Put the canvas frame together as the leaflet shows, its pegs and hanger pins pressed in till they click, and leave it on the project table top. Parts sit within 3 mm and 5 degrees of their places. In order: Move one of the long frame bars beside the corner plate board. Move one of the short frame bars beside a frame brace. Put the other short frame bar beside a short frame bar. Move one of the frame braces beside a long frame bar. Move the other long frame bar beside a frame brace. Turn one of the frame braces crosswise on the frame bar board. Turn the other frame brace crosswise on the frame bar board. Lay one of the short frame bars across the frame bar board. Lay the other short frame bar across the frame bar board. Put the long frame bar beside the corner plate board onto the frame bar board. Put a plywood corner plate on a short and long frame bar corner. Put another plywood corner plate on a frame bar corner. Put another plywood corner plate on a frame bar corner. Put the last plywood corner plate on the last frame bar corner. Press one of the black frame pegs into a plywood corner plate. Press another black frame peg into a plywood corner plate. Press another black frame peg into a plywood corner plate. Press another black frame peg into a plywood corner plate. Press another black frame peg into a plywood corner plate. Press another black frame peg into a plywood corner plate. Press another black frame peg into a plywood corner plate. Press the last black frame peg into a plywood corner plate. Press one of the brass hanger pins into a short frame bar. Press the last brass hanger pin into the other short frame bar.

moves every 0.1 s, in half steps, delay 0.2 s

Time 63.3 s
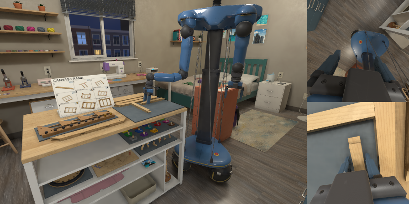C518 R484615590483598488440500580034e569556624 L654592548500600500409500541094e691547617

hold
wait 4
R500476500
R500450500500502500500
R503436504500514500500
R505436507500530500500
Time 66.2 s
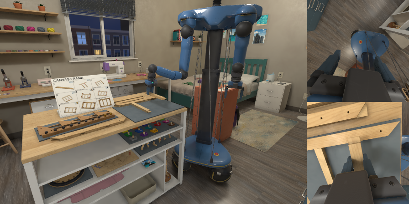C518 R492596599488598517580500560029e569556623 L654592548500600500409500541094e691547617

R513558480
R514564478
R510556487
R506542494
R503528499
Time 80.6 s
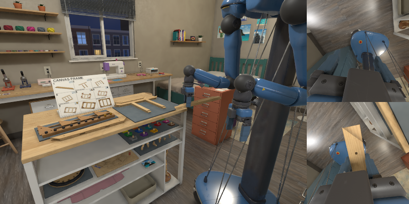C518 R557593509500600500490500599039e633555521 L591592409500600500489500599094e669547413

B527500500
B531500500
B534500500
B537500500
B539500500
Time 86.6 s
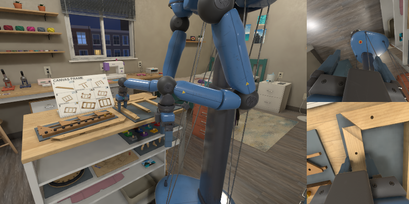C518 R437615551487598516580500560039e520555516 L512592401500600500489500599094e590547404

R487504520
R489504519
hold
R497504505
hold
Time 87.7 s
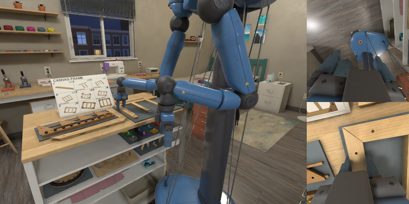C518 R434615556487598516580500560039e516553518 L511592401500600500489500599094e590547404

R500500500500500500514
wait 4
R500500500
hold
hold
R500474500
R501450503500496500503
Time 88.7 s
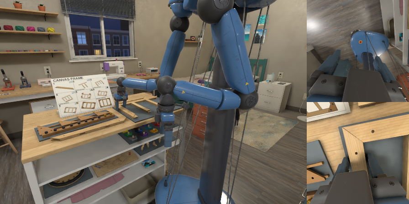C518 R434615556487598516580500560053e516553518 L511592401500600500489500599094e590547404

R500436516500482500500
R499438534500466500500
R498460556500444500500
R499486575500426500500
R499498584500418500500
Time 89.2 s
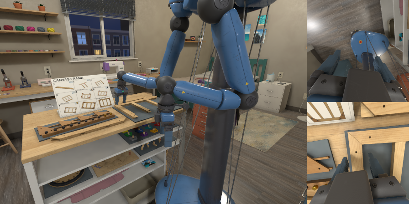C518 R433604559486598515574500567056e515553520 L511592401500600500489500599094e590547404

R497500583500416500500
R498498581501416498500
R501498581503416499500
R502498579502418501500
R503498577500422500500
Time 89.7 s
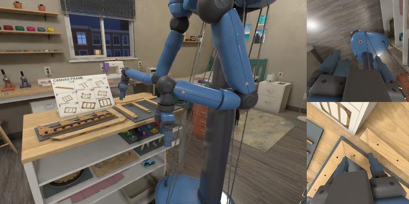C518 R433601582480598500503501600056e508548533 L511592401500600500489500599094e590547404

R502498563500438500500
R502498542502456501500
R502498522502476501500
hold
hold
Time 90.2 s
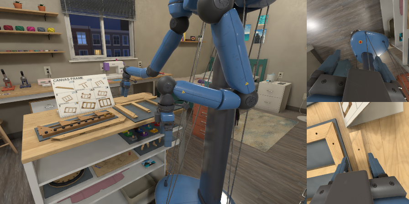C518 R434601600483598487443501582056e499537550 L511592401500600500489500599094e590547404

hold
R500522500
R500546500
R500556500
R500556500
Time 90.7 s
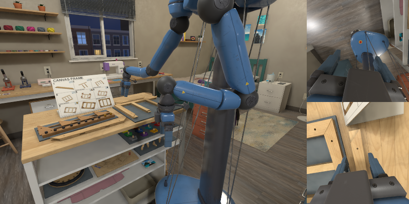C518 R434602601483598487441500580056e499536551 L511592401500600500489500599094e590547404

R500548500
R500534500
R500516500
R503506499
hold
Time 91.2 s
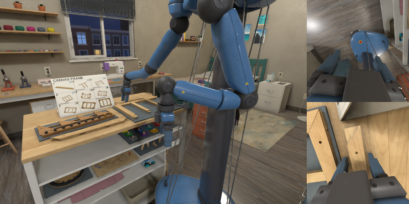C518 R434616601483598487441500580056e496533554 L511592401500600500489500599094e590547404

R500500500501500498460
R500500500501500498460
R500498500500500500460
hold
R500500500500500500460
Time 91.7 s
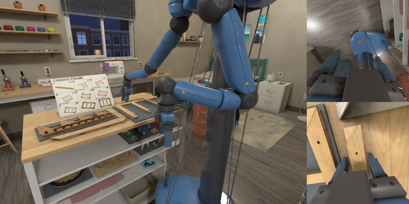C518 R434617601484598488441500580056e496533554 L511592401500600500489500599094e590547404

R500500500500500500460
hold
hold
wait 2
R500476500
R500452500500502500500
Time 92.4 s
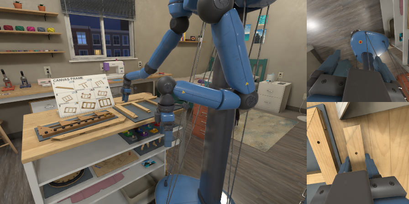C518 R434617601484598488441500580039e496533554 L511592401500600500489500599094e590547404

R510434503500506500500
R525430505500510500500
R553448511500524500500
R583472519500540500500
R601486524498550499500
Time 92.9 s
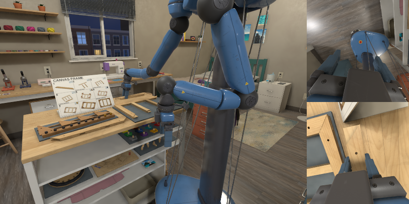C518 R436604602483598489444500583039e501538550 L511592401500600500489500599094e590547404

R609492527498554499500
R612494526501554498500
R612496526501554498500
R609494527500554500500
R610494525498554499500
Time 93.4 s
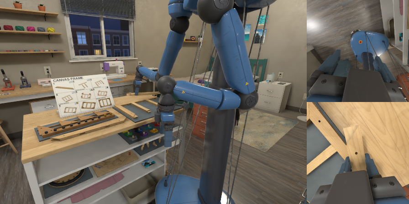C518 R463599608479598497487500599039e518548542 L511592401500600500489500599094e590547404

R612494526499554497500
R611494528501554498500
R612494526501552498500
R612494526499552497500
R610494525498554499500
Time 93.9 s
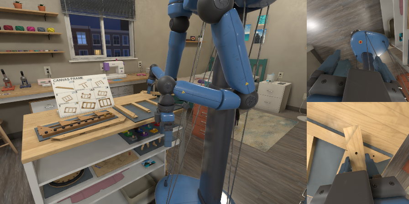C518 R491598614480598507534500594039e530553535 L511592401500600500489500599094e590547404

R604494524500550500500
R581496520501538498500
R555498512499526497500
R527498506499514497500
hold
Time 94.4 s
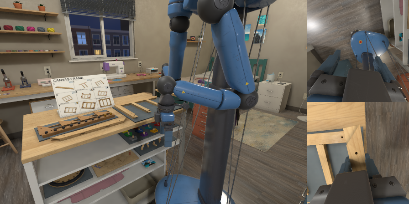C518 R522596620486598515576501565039e537554533 L511592401500600500489500599094e590547404

hold
hold
R501518482
R502538464
R502554451
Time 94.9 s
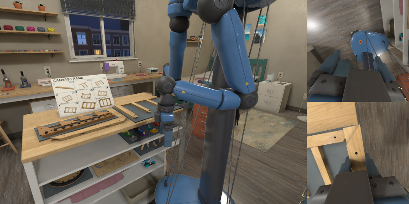C518 R526596621488598516580500560039e537553533 L511592401500600500489500599094e590547404

R503560446
R502556460
R502546480
R501534494
R501522498
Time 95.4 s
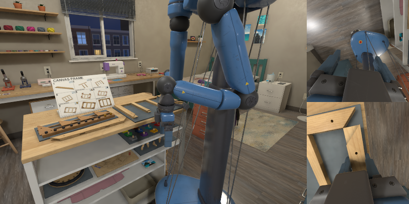C518 R526610610488598516580500560039e538556521 L511592401500600500489500599094e590547404

hold
R500504500
R495504504
R491504511
R488504518
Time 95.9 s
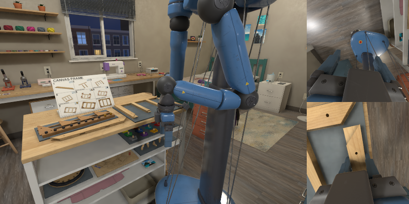C518 R526615609488598516580500560039e538556520 L511592401500600500489500599094e590547404

R485504519
R483504518
R482504520
R484504521
R485504519
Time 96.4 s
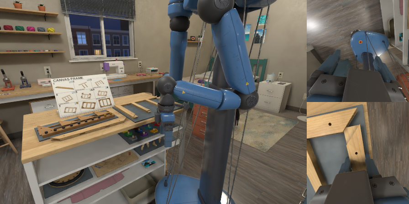C518 R523615613488598516580500560039e537555524 L511592401500600500489500599094e590547404

R483504518
R485504515
R491504509
hold
hold
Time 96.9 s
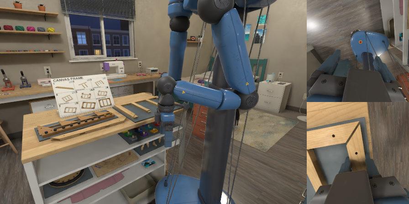C518 R519615618488598516580500560039e536554529 L511592401500600500489500599094e590547404

hold
R496504503
R494504506
hold
hold
hold
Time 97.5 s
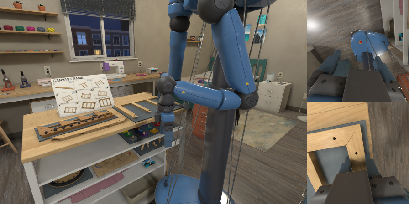C518 R518615619488598516580500560039e536554530 L511592401500600500489500599094e590547404

R499500502
hold
hold
R500500500
R500500500500500500514
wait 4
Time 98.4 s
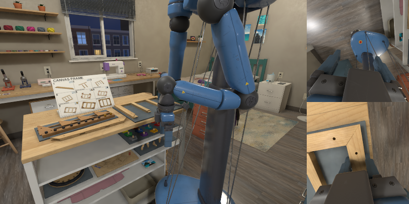C518 R518615619488598516580500560039e536554530 L511592401500600500489500599094e590547404

hold
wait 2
R500486500
R498470499
R498454499
R500446500
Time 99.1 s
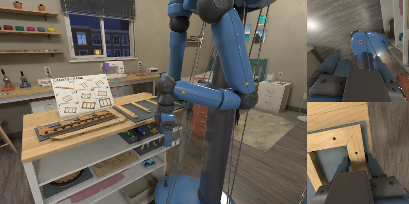C518 R518614619488598516580500560053e536554530 L511592401500600500489500599094e590547404

R500452500499500502500
R500466500
R502482501
hold
hold
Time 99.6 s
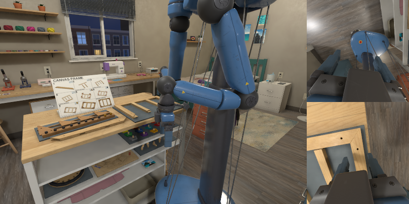C518 R518602619487598516580501560053e536554531 L511592401500600500489500599094e590547404

hold
B500500499
B500500494
B500500487
B500500480
B500500474
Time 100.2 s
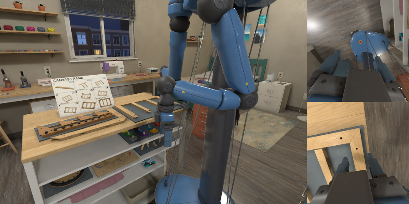C518 R519601619487598516580501560053e536554531 L511592401500600500489500599094e590547404

B500500467
B500500461
B501500455
B501500450
B500499445
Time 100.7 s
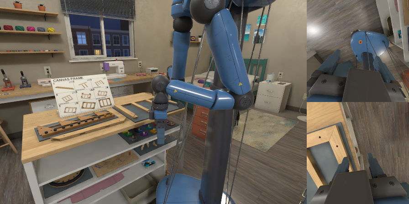C518 R537601623489598517586501551053e544554534 L505592407500600500501500600094e583547402

B500499440
R500500500 B500500435
B500500431
B500500428
B501500425
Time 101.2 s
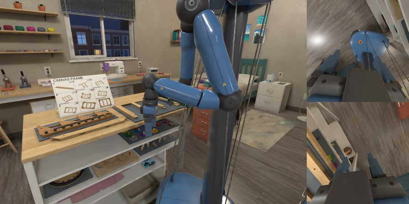C518 R574601625493598519595501530053e561554537 L495592422500600500523500597094e570547399

B501500422
B501500420
B500499418
B500499418
B500500417
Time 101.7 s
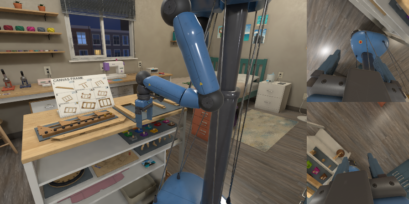C518 R617601617498598520600501505053e584554534 L488592441500600500547500588094e552547400

B501500417
B501500418
B501500420
B500500421
B500499423
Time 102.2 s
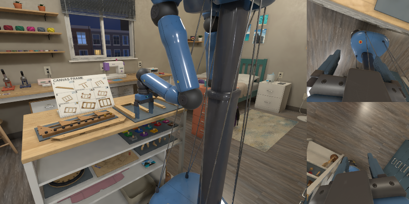C518 R668601589505598520595501470053e607554524 L486592469500600500575500566094e534547407

B500499426
B501500430
B501500434
B500500438
B500500442
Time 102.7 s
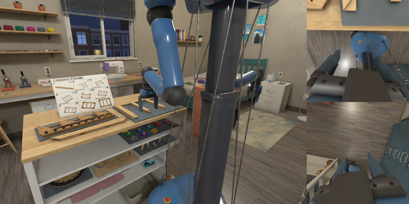C518 R701601554511598517583501444053e624554509 L493592491500600500591500542094e521547418

B500500447
B500500453
B500500459
B501500464
B501499471
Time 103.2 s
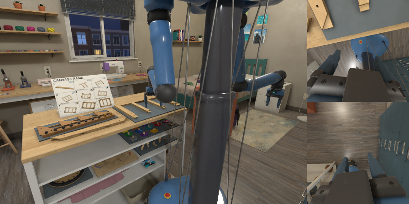C518 R718601522514598515569501427053e633554495 L501592506500600500598500521094e513547428

B500499478
B500500484
B500500490
hold
hold
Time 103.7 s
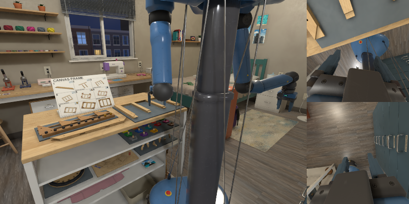C518 R724601506516598513561501420053e636554488 L506592512500600500599500511094e510547434

hold
hold
hold
R478498511499496502540 L481500514500506500462
R450498525497492505500 L459502532500512500500
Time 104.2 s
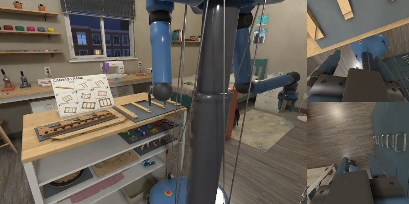C518 R725601505516598513560501420053e637554488 L506592513500600500599500511094e510547434

R420496540493486508500 L433504554500516500500
R397494553491482509500 L413504570500522500500
R385494557491480509500 L398504571499526502500
R383494558491478509500 L391506563499530502500
R383494558492478509500 L386506532500536500500
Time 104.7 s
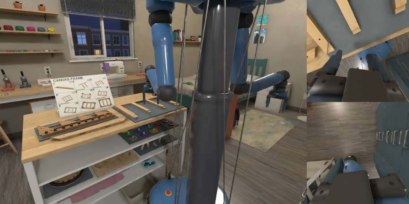C518 R709600513510599509568500426090e626556488 L493593524501600500600499498078e516553449

R384494559492478509500 L381506495502538501500
R388492561493474508500 L389506456501538503500
R389492564494472506500 L401506426501538503500
R391492567495472504500 L409504412501536503500
R392492570499470502500 L412506407499534502500
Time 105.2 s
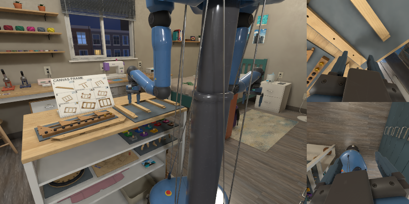C518 R677598530502600502582500443093e612557483 L462595528501600500594499466056e512556469

R389492566501466503500 L415506406499532502500
R385490557501464503500 L416506405499530502500
R381488528502462501500 L417506403496530503500
R380488490502462501500 L417506403496530503500
R390490450501466503500 L420506405499528502500
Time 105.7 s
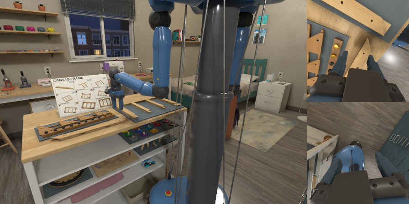C518 R647596548500600499595499470093e612556478 L437597504501600501578500438056e509557474

R403490423501470503500 L426504411500524500500
R413492410501474503500 L445502430499518502500
R424494411501476503500 L464502454499514502500
R445496430499482502500 L484500480
R464498454499488502500
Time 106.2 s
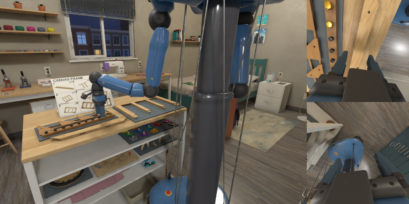C518 R620593537501600500600499498093e614552456 L418598481501600501563500422056e495556475

R481500480499494502500
R493500496
hold
hold
hold
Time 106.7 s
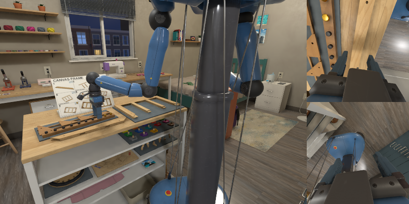C518 R609593523500600500599500510093e622547446 L415598477500600500559500419056e493555474

hold
L494516494
L485534489
R500500500 L478550483
L473558478
